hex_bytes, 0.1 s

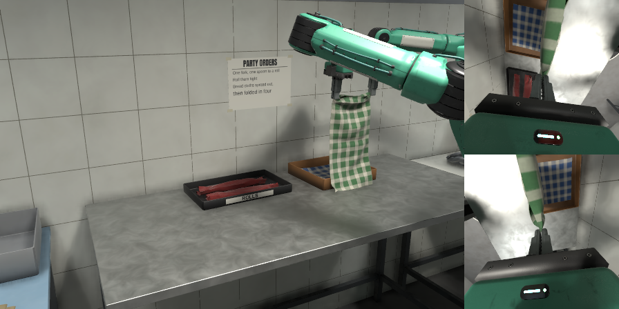R 549 194 1559, -3 100 9, -43 -9 90, 2. L 384 194 1483, -5 99 9, 42 11 -90, 3. Base. Camera 567, -1 27 96, 100 3 0

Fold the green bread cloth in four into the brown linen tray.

808877837800800800F687FA78A846800800800F5F800800800
